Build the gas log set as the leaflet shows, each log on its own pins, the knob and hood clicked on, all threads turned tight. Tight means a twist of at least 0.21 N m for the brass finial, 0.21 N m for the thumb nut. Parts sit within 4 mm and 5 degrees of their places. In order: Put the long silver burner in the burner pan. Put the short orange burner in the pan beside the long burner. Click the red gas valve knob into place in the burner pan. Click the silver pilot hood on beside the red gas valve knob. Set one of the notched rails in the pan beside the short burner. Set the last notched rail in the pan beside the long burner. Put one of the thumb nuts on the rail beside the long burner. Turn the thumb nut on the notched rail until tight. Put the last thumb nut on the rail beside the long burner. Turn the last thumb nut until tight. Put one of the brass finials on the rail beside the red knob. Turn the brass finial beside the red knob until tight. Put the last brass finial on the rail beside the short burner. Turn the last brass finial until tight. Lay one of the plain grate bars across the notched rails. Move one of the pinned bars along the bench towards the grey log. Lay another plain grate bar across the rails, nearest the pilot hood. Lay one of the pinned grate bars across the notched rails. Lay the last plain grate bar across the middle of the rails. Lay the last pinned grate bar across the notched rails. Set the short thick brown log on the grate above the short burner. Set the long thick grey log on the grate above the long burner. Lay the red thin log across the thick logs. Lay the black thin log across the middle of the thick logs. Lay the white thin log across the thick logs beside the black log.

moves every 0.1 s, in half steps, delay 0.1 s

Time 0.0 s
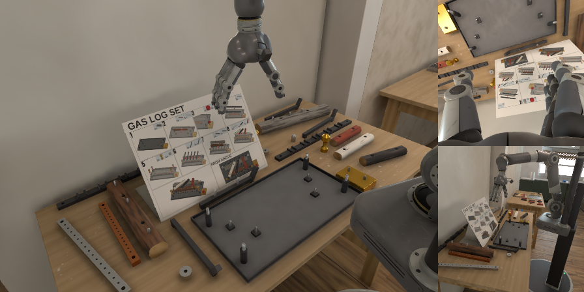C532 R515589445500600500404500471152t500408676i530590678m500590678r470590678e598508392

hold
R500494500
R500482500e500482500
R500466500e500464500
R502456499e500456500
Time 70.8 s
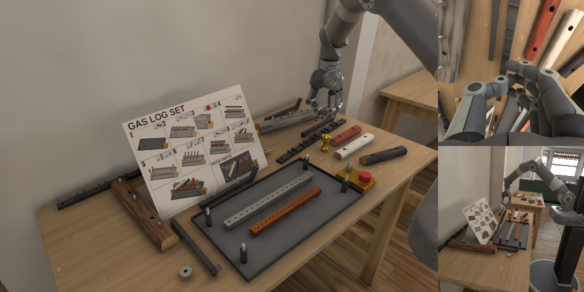C532 R586634498498600496579500438000t500499666i530497669m500514676r470497670e579520416

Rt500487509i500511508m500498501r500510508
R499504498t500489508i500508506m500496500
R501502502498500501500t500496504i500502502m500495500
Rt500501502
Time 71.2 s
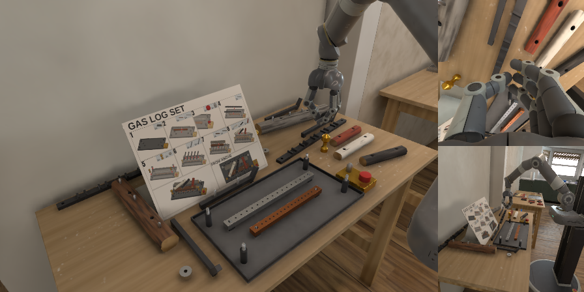C532 R583633493498600496587500450000t500489675i530507677m500512678r470506678e580514410

Rm500496501
Rt500501500m500498500
R502504506500504500500t500499499i500502500m500499499r500501500
R504512516500510500500t500493499i500508500m500505499r500508500
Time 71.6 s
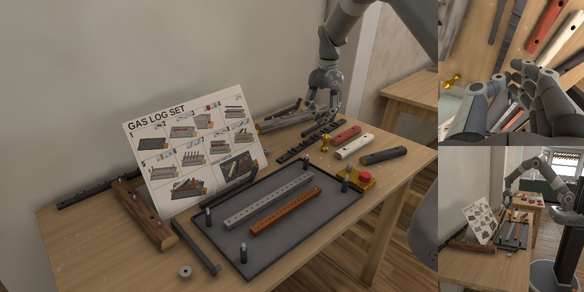C532 R583633493498600496586500449000t500489676i530507678m500511679r470506678e580514411

R510524530498520501500t500486500i500515501m500512500r500516501
R515538546497532499500t500485500i500516500m500513500r500517500
R516550550497536499500i500511500r500512500
R514558544498532501500t500494500
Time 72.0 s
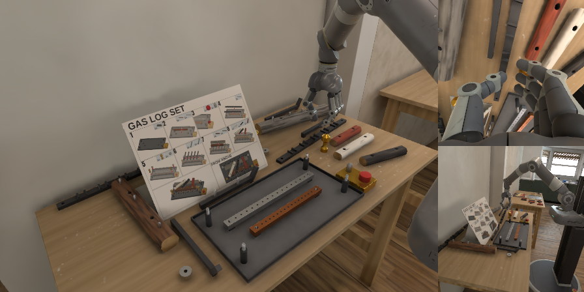C532 R586639501498600495576498435021t500477676i530521678m500521678r470521678e579521417

R511550532500524500500
R508536520500514500500
R505518511501508502500
R502508504
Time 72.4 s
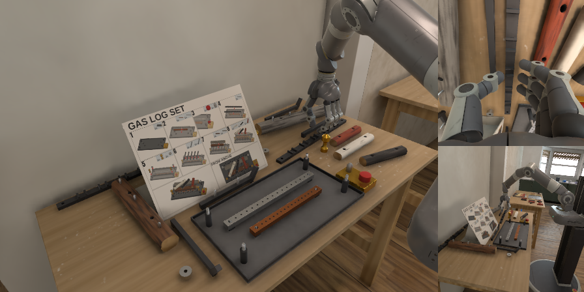C532 R588649507496600494564498423027t500474676i530524678m500524678r470524678e579533426

hold
hold
hold
R500512500501498497500
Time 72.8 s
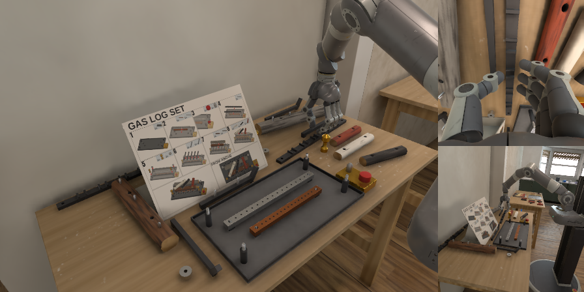C532 R588650507496600494564498423027t500474676i530524678m500524678r470525678e579533426

R501526497
R499532498
R502528499
R500524500
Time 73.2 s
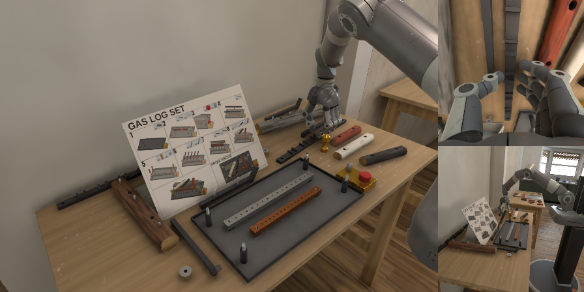C532 R588656507497600494565498424027t500474676i530524678m500524678r470525678e577536427

R499520498
R500514500
R501508502t500504500i500496500m500496500r500496500
R499504503t500500501i500495500m500495500r500495500
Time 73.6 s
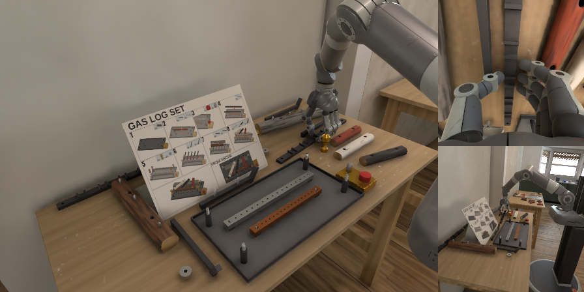C532 R588659507497600494565498424026t500474676i530524678m500524678r470524678e577538428

R497504503t500499500m500495500
Ri500495500m500495500r500495500
Rt500508498i500497499m500496499r500497499
R498500501t500524491i500489496m500489496r500489496
Rt500537482i500482492m500482492r500482492
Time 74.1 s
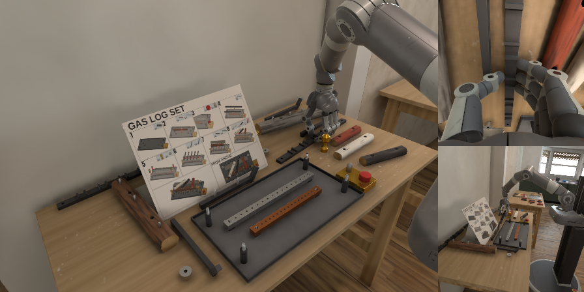C532 R588660507497600494565498424022t500475676i530519678m500520678r470520678e577538428

Rt500539478i500479491m500479490r500479491
Ri500478491m500477490r500478491
hold
hold
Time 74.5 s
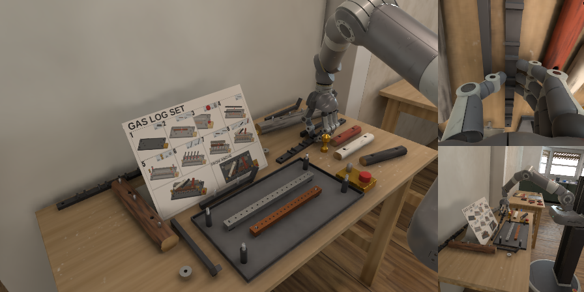C532 R587660507497600494565498424017t500479675i530519677m500519678r470519677e577538428

R502498499500498500500
hold
R502496499
hold
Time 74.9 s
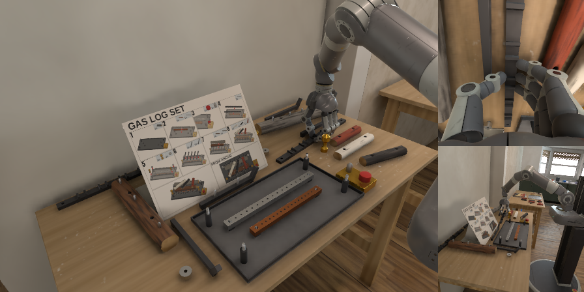C532 R588660507497600494565497424017t500479675i530519677m500519678r470519677e577538428

hold
R501478497
R498456496500498500500
R494424492503492501500
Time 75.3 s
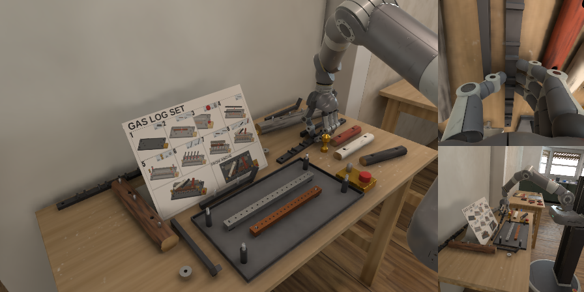C532 R588658507498600494565497424017t500479675i530519678m500519678r470519678e577536427

R490396480503484501500
R485390463501472502500
R479404448501460502500
R471434430503446501500
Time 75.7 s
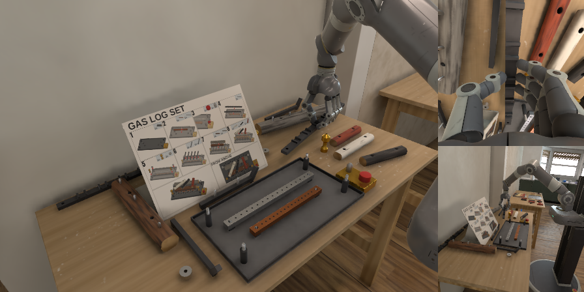C532 R585638501498600496577499436017t500479675i530519678m500519678r470519678e579520415

R464458418503434501500
R460470408502430499500
R462474408502428499500
R462474408500428500500
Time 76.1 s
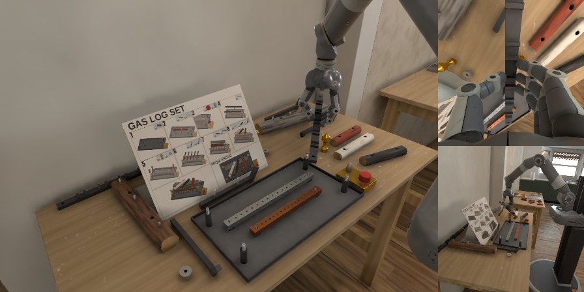C532 R578630485499600498597500474017t500479675i530519678m500519678r470520678e581508403

R462474408500428500500
R460474408500428500500
R462474408501428497500
R462474408501430497500
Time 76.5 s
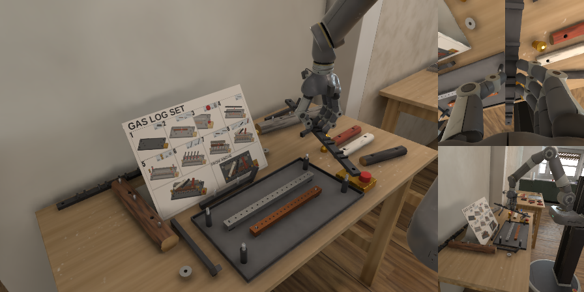C532 R569625462500600501593499537017t500479675i530519678m500519678r470520678e590494384

R462478408499430498500
R460488408498428496500t500537480r500476490
R462500408498428496500
R462512408500430496500
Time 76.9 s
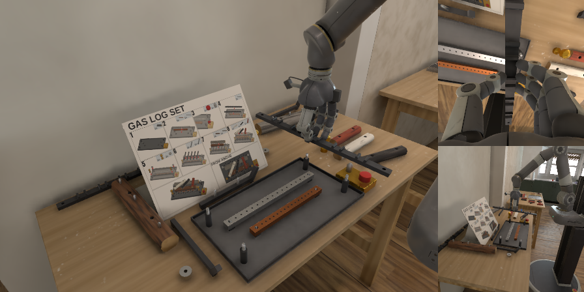C532 R560623442502600503559497581017t500479675i530519678m500519678r470520678e597489374

R462520408500430494500
R460522408498430494500
R461522410498430494500
R463522409500428494500
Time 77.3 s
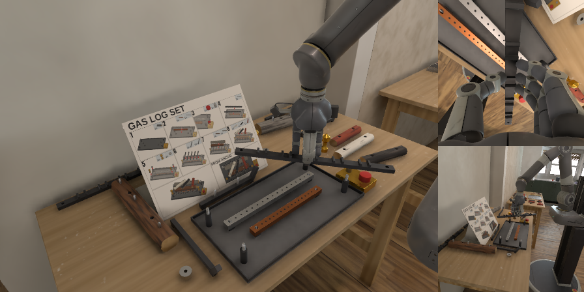C532 R552628424504600504515495599017t500479675i530519678m500519678r470519678e598488370

R464522409498430494500
R465520415498436494500
R470518428498444494500
R479512448498460496500
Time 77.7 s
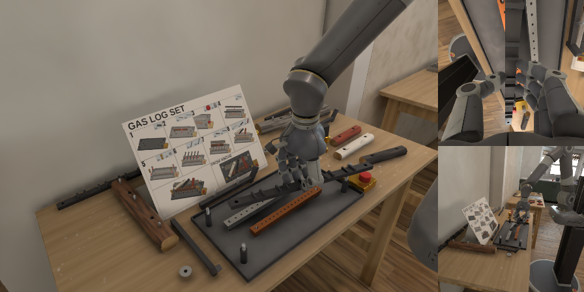C532 R543634402505600507456496590017t500479675i530519678m500519678r470519678e593489366

R489506468499476498500
R496500484499490498500
hold
hold
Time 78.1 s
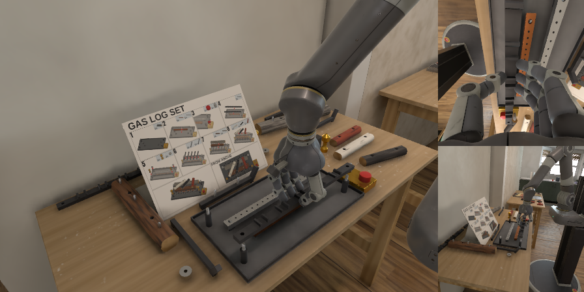C532 R541637396506600507442497581017t500479675i530519678m500519678r470519678e591490365

hold
R503500501503500501500
R504508500505500502500
R506510498505500502500
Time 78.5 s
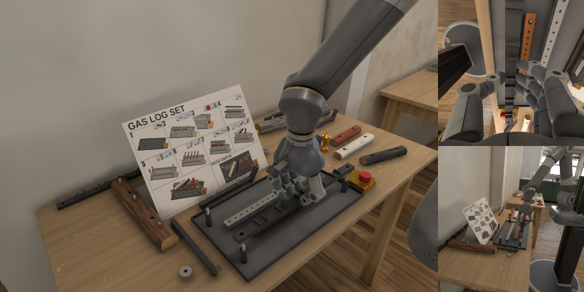C532 R541638396505600508442496581017t500479675i530518678m500519678r470520678e591490365

R504508498504500500500
hold
R501496502502500499500
R500494500
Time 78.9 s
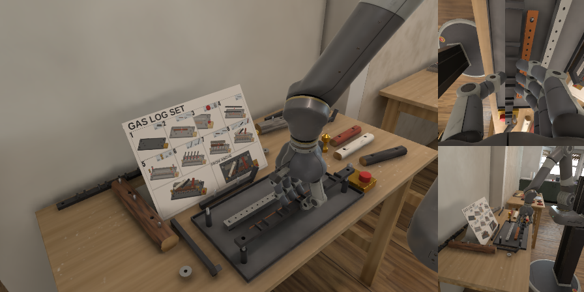C532 R542640396504599510442494581017t500479675i530518678m500519678r470519678e590490365

hold
hold
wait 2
R501494502
hold
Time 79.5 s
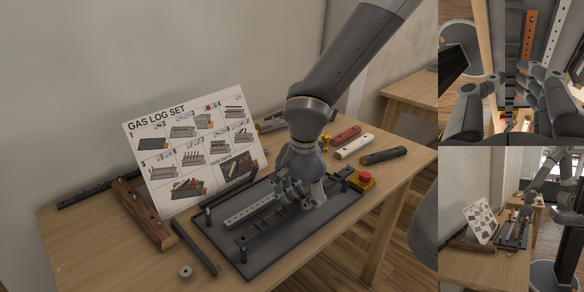C532 R542640396504599511442494581017t500479675i530518678m500519678r470519678e590490365

hold
hold
R501496497502500499500
R502500495503502501500
R502502495
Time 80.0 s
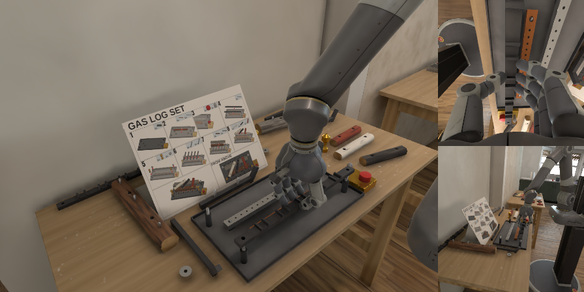C532 R542641396504599511443493582017t500479675i530518678m500519678r470519678e589490364

R501502497r500476489
R502504499
R500506500
R500506500
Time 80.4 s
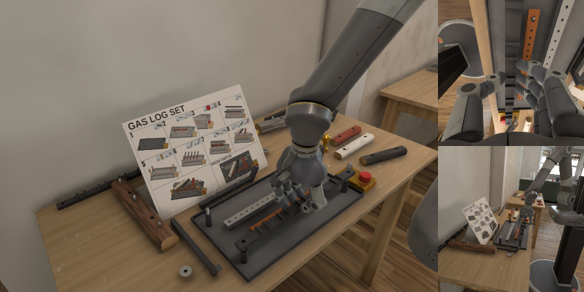C532 R542643395504599512443492582017t500479675i530518678m500519678r470519678e587491365

R500504500
R502504499
R502504499
R500506500
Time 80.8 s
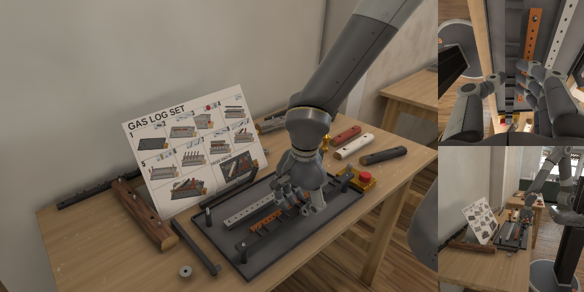C532 R542646395503599512443492582017t500479675i530518678m500519678r470519678e585492365

R500506500
R502502499
R502498499
hold
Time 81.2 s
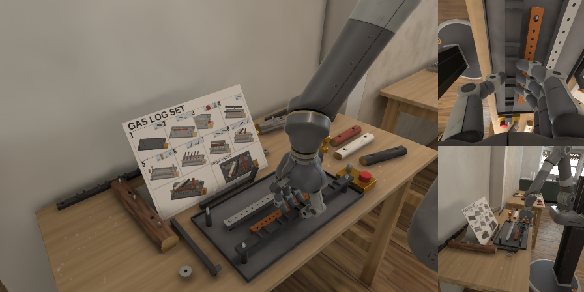C532 R542647395503599512443492582017t500479675i530518677m500519678r470519678e584493366

hold
R500500500t500523490i500487496m500486495r500485494
R500496500t500504498i500498499m500497499r500497499
Rt500499500i500501500m500501500r500501500
Rt500498500i500502500m500502500r500502500
Rt500497500i500503500m500503500r500503500
Ri500503500m500503500r500503500
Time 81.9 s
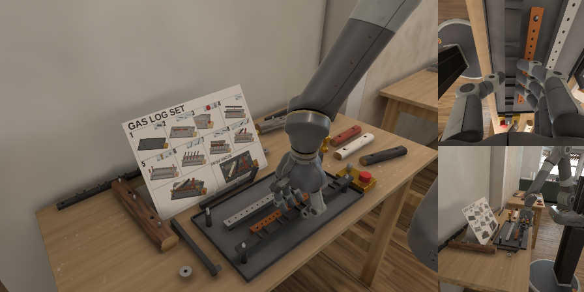C532 R542647395504599512443492582022t500476675i530521678m500521678r470522679e584493365

hold
R500488500i500503500m500503500r500503500
R500472500t500499500
R502464499i500502500
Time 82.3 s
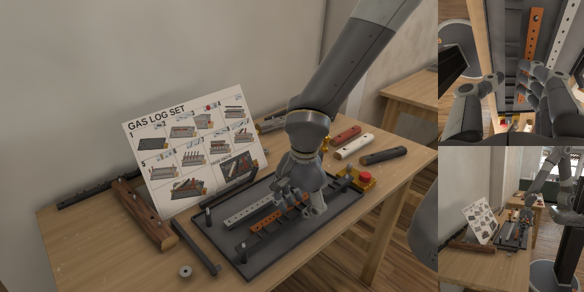C532 R542645395504599512443492582027t500474675i530524678m500525678r470525679e587491365

R500464500
R500474500t500499500
hold
hold
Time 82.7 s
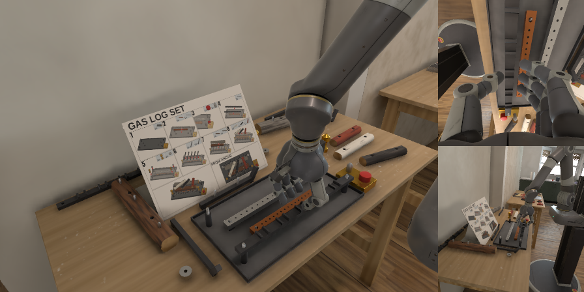C532 R542638395504599512443492582029t500473675i530525678m500526678r470526679e592489363

hold
Rt500499501
Rt500495502i500507502m500504501r500506502
Rt500479507i500529505m500521505r500523504
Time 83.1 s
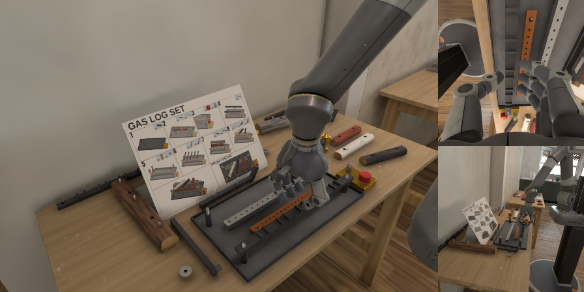C532 R542638395504599512443492582031t500471676i530526678m500526679r470527679e592489364

Rt500461506i500563499m500544504r500559501
Rt500447501i500577487m500555499r500584483
Rt500453495i500569476m500545495r500573474
hold
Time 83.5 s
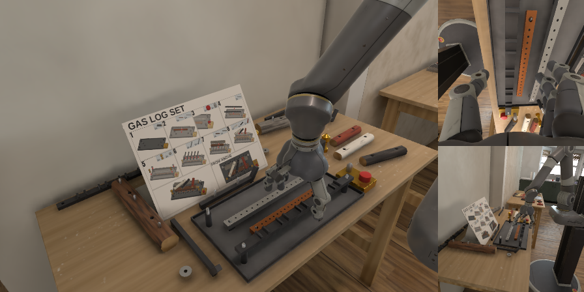C532 R542638395504599512443492582133t500424681i530605671m500580681r470607671e592489364

Rt500483495i500520485r500517487
Rt500492497r500507494
hold
Ri500505496 B500500503
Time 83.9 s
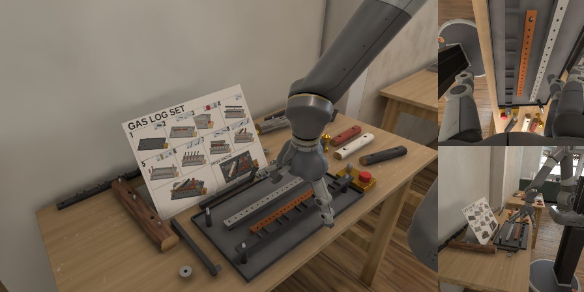C532 R542638395504599512443492582152t500408676i530620661m500590679r470624657e592489364

Ri500505496 B500500511
B500500522
B500500533
B500500543
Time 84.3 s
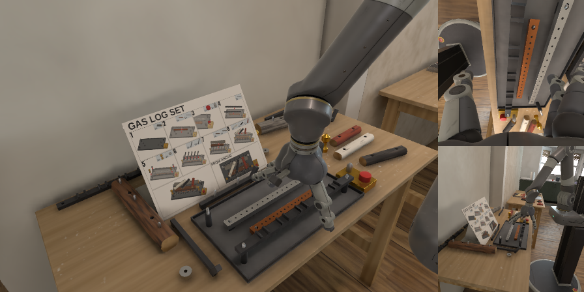C532 R539638390503599512438493578152t500408676i530624657m500590679r470625657e591489361

R499500498 B500500551
R499500498500498500500 B500500559
B500500565
B500500571
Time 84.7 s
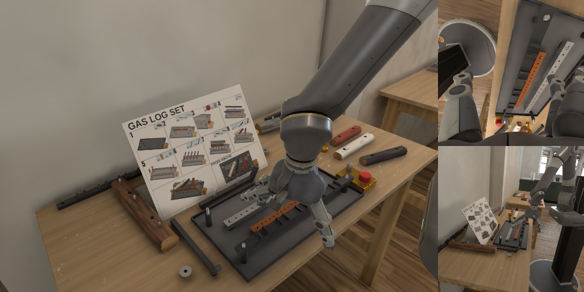C532 R533638374501599512426493567152t500407676i530625657m500590679r470625657e589489355

B500500574
B500500576
B500500577
B500500576
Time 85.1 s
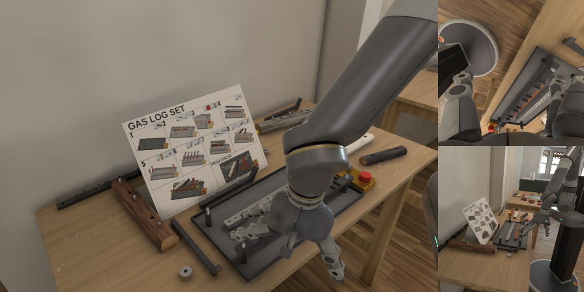C532 R529638347498599512411493546152t500407676i530625657m500590679r470625657e587489342

B500500573
B500500569
B500500564
B500500557
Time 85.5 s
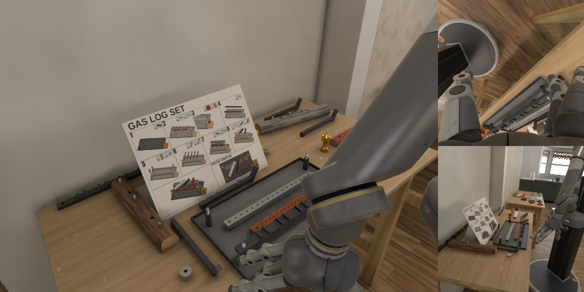C532 R530638324495599512404493525152t500407676i530625657m500590679r470625657e589489332

B500500549
B500500540
B500500530
B500500519
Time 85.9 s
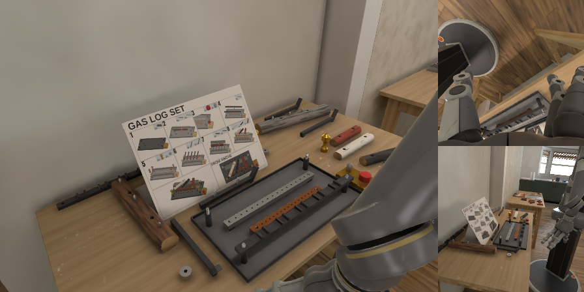C532 R533638312494599511401492514152t500407676i530625657m500590679r470625657e590489327

R499500503 B500500508
B505500501
B517500499
R497500499500502500500 B531500500
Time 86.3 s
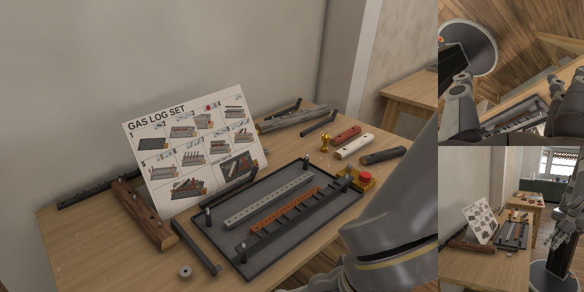C532 R532638310493599511401492511152t500407676i530625657m500590679r470625657e588489325

B543500500
B552500500
B557500500
B559500501
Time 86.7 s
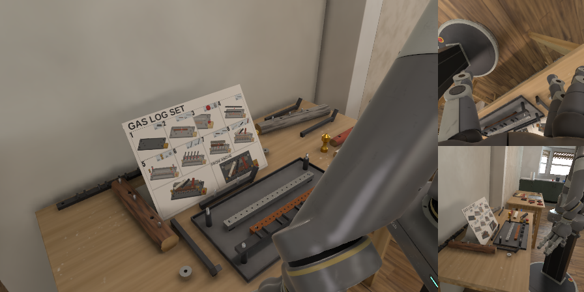C532 R509638309493599511401492512152t500407676i530625657m500590679r470625657e566489324

B558500501
B553500500
R501500502 B545500500
B534500500
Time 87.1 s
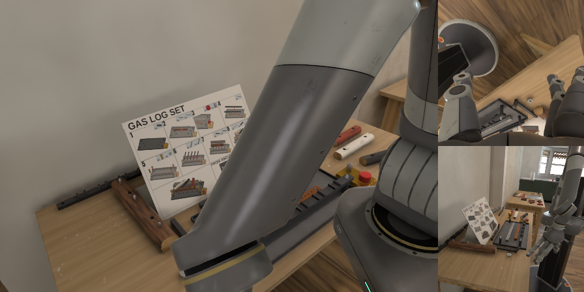C532 R485639308494599511401493512152t500407676i530625657m500590679r470625657e542489324

B521500500
hold
hold
hold
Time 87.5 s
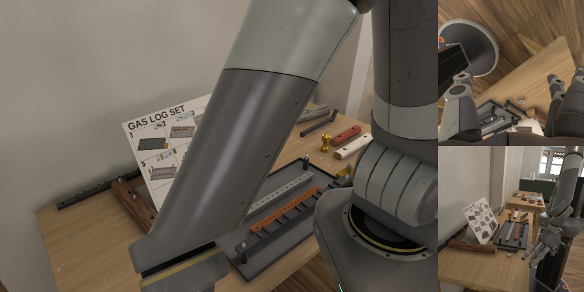C532 R480639308494599511401493512152t500407676i530625657m500590679r470625657e537489323

hold
R497500503t500501500
R489500515500498500500t500509500m500491500
R473502533501494502500t500512500m500488500
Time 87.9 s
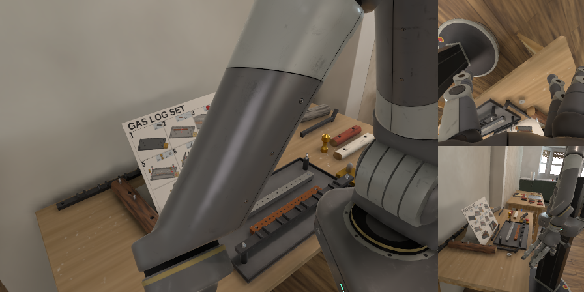C532 R480638308494599511401492512152t500408676i530625657m500590679r470625657e537489324

R450504557503488501500t500511499m500490499
R435504579503484501500t500509499m500491499
R425504596503484503500t500507499m500490499
R419504603503482503500t500507500m500489500
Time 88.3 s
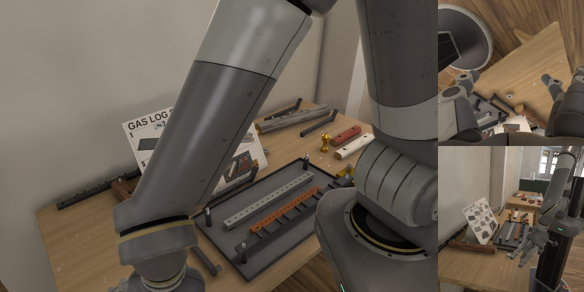C532 R465639325491599512400491500127t500423676i530625657m500573678r470625657e529491328

R420504605503480503500t500507500m500488500
R420504605504480505500t500507500m500488500
R421504606506480504500t500507500m500488500
R421504606506480504500t500508500m500488500
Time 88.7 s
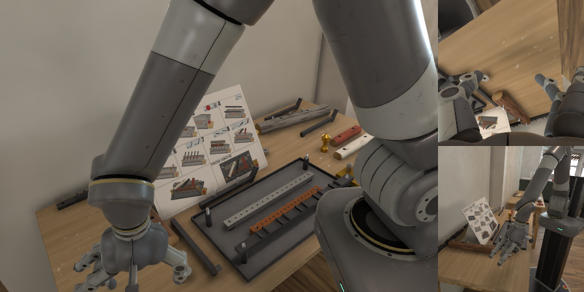C532 R447640349488598513402490484105t500431676i530625657m500559678r470625657e518496336

R423504606506480504500t500508500m500488500
R423504608506480504500t500509500m500488500
R426504609506480504500t500509500m500488500
R429506610506480504500t500510500m500488500
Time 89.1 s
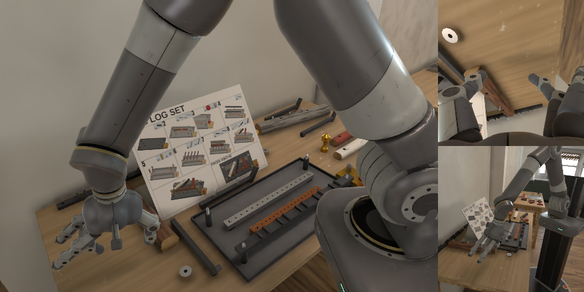C532 R430641373484598515406489469082t500439676i530625657m500545678r470625657e508502349

R429504610506480504500t500510500m500488500
R429504610506480504500t500510500m500488500
R429504612506478504500t500511500m500488500
R431504611508478503500t500511500m500488500
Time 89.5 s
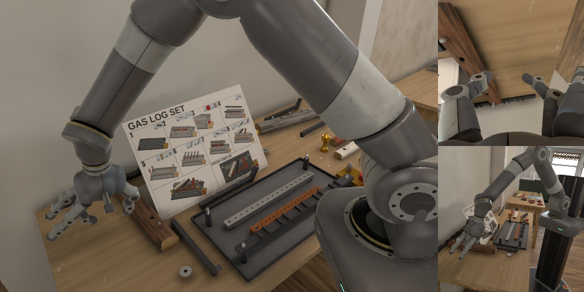C532 R414642398480597516412490453057t500450676i530625657m500530678r470625657e500512364

R434504612509478505500t500512500m500488500
R435504614509478505500t500512500m500495500
R435506616508478503500t500513500m500494500
R438510612508478503500t500513500
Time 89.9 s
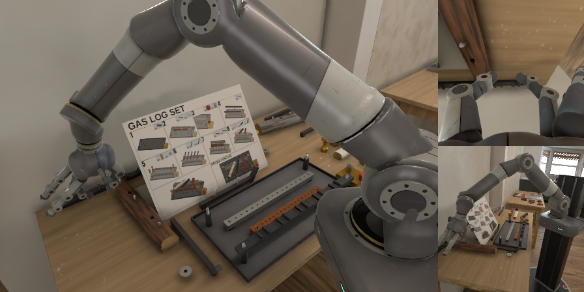C532 R399644424476595518422492438034t500464676i530625657m500521678r470625657e494527379

R447524602508480503500t500513500
R457536585508484503500t500513500
R470538558506490504500t500509497i500498501m500485494r500497502
R480530530504494505500t500503500i500500499m500500499r500501500
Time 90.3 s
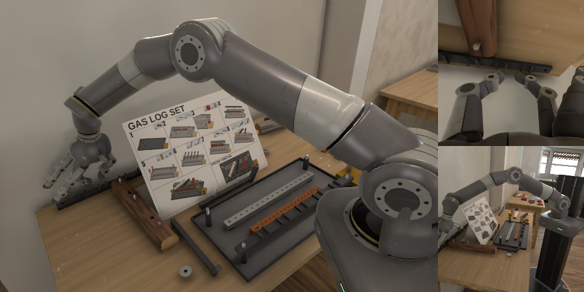C532 R389650443473594519430494429014t500478676i530624658m500515677r470624657e489545390

R491514510t500503500i500501499m500503501
R497504499501498502500t500501501r500502499
hold
R499500498
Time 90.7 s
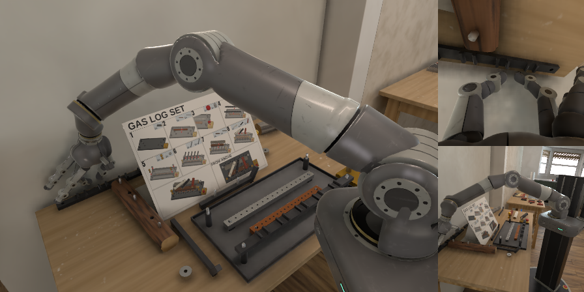C532 R388652445471594519431494428014t500480676i530625656m500517678r470626656e489547391

R498500501
R494508511
R491518521
R492524518
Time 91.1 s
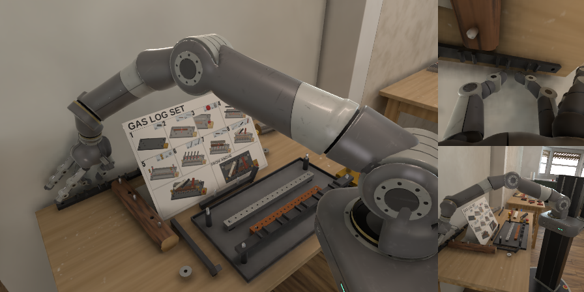C532 R387654447471594519431494428014t500480676i530625656m500518678r470625657e488551392

R495524509
R497520503
R500518500
R500510500
